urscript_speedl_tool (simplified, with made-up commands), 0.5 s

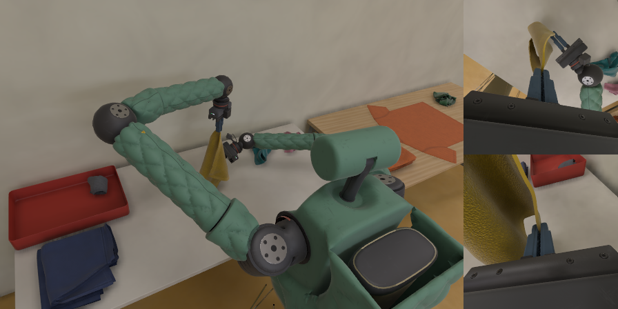R -6 1043 1163, -81 38 -45, -48 0 87, 3. L 12 791 1105, 0 100 0, 52 0 86, 2. Base. Camera 1990, 6 65 76, 100 -9 0

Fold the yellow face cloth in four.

right: speedl(in_tool([0.007, -0.021, -0.038, 0.00, -0.22, 0.01]), a=5)
right: rq_move(254)
left: speedl(in_tool([0.003, -0.037, 0.008, -0.01, 0.01, 0.51]), a=5)
left: rq_move(251)
set_base([0.000, 0.000, 0.000])
